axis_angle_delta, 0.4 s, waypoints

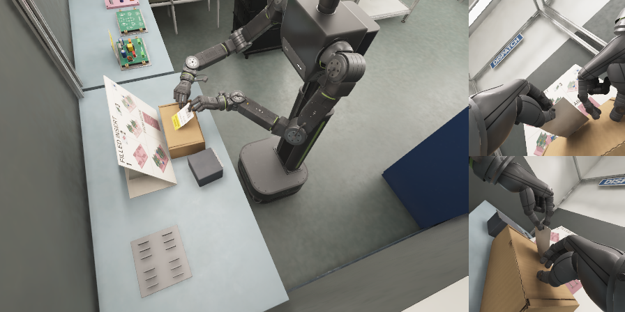R 576 -87 956, 33 52 -79, 41 67 61, 12, tips 13 27 104, 20 52 105, 5 51 105, -8 34 55, -18 33 50. L 557 -15 1012, 85 -3 -53, -53 1 -85, 0, tips 13 -34 104, 19 -43 105, 7 -42 105, -8 -35 47, -18 -35 43. Base. Camera 680 694 1839, -23 -45 -86, -94 35 7

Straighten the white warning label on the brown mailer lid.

right position: 0.1 -0.4 1.0; gripper: 1.8; thumb: 0.0 -0.6 0.1; index: 0.0 0.0 0.0; middle: 0.0 0.0 0.0; ring: 0.0 0.0 0.0; little: 0.0 0.0 0.0
left position: 1.1 0.0 2.4; rotation: 0.50 -0.80 0.34 0.1; thumb: 0.2 -1.6 -0.6; index: -0.2 0.7 -0.3; middle: -0.2 0.8 -0.4; ring: -0.1 -0.1 -0.1; little: 0.0 0.1 0.1
base: 0.0 0.0 0.0
